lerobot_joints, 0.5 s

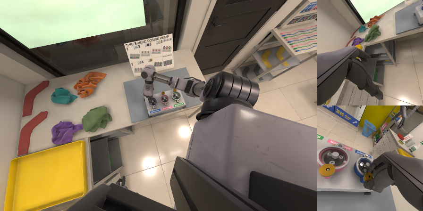R joints 2 29 88 66 -97 -101, 353 -363 914, 1 0 -100, -21 98 0, 23, tips 15 27 125, 22 66 126, 5 65 126, -11 40 66, -27 38 59. L joints -39 2 143 13 -69 -19, 250 240 1022, 0 1 -100, -94 34 0, 96, tips 15 12 123, 26 -105 124, 5 -106 125, -16 -106 122, -40 -102 103. Torso joints 647. Base. Camera 177 -49 1732, 10 -30 -95, -94 -33 0
{"right_j1.pos": 1.7, "right_j2.pos": 29.4, "right_j3.pos": 88.4, "right_j4.pos": 65.6, "right_j5.pos": -97.5, "right_j6.pos": -100.7, "right_grip.pos": 24, "right_thumb_x.pos": 15.3, "right_thumb_y.pos": 27.4, "right_thumb_z.pos": 124.6, "right_index_x.pos": 22.2, "right_index_y.pos": 66.3, "right_index_z.pos": 125.5, "right_middle_x.pos": 5.0, "right_middle_y.pos": 64.8, "right_middle_z.pos": 125.8, "right_ring_x.pos": -11.3, "right_ring_y.pos": 39.8, "right_ring_z.pos": 65.6, "right_little_x.pos": -27.1, "right_little_y.pos": 37.9, "right_little_z.pos": 59.0, "left_j1.pos": -39.4, "left_j2.pos": 2.3, "left_j3.pos": 143.3, "left_j4.pos": 13.1, "left_j5.pos": -68.8, "left_j6.pos": -19.0, "left_grip.pos": 100, "left_thumb_x.pos": 15.0, "left_thumb_y.pos": 12.0, "left_thumb_z.pos": 123.1, "left_index_x.pos": 25.9, "left_index_y.pos": -105.4, "left_index_z.pos": 124.4, "left_middle_x.pos": 5.0, "left_middle_y.pos": -106.2, "left_middle_z.pos": 125.3, "left_ring_x.pos": -16.1, "left_ring_y.pos": -106.3, "left_ring_z.pos": 121.7, "left_little_x.pos": -39.7, "left_little_y.pos": -102.0, "left_little_z.pos": 103.2, "t1.pos": 647.5, "forward.pos": 0.0, "left.pos": 0.0, "turn_left.pos": 0.0}

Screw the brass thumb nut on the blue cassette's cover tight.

{"right_j1.pos": -12.8, "right_j2.pos": 35.8, "right_j3.pos": 100.5, "right_j4.pos": 67.9, "right_j5.pos": -66.8, "right_j6.pos": -64.2, "right_grip.pos": 3, "right_thumb_x.pos": 17.5, "right_thumb_y.pos": 49.0, "right_thumb_z.pos": 117.6, "right_index_x.pos": 21.1, "right_index_y.pos": 55.7, "right_index_z.pos": 121.9, "right_middle_x.pos": 5.0, "right_middle_y.pos": 55.0, "right_middle_z.pos": 121.0, "right_ring_x.pos": -11.3, "right_ring_y.pos": 39.9, "right_ring_z.pos": 60.8, "right_little_x.pos": -27.1, "right_little_y.pos": 37.9, "right_little_z.pos": 55.1, "left_j1.pos": -39.5, "left_j2.pos": 2.6, "left_j3.pos": 143.3, "left_j4.pos": 13.3, "left_j5.pos": -68.7, "left_j6.pos": -18.7, "left_grip.pos": 100, "left_thumb_x.pos": 15.0, "left_thumb_y.pos": 11.9, "left_thumb_z.pos": 123.1, "left_index_x.pos": 25.9, "left_index_y.pos": -105.4, "left_index_z.pos": 124.4, "left_middle_x.pos": 5.0, "left_middle_y.pos": -106.2, "left_middle_z.pos": 125.3, "left_ring_x.pos": -16.1, "left_ring_y.pos": -106.3, "left_ring_z.pos": 121.7, "left_little_x.pos": -39.7, "left_little_y.pos": -102.0, "left_little_z.pos": 103.2, "t1.pos": 647.5, "forward.pos": 0.0, "left.pos": 0.0, "turn_left.pos": 0.0}
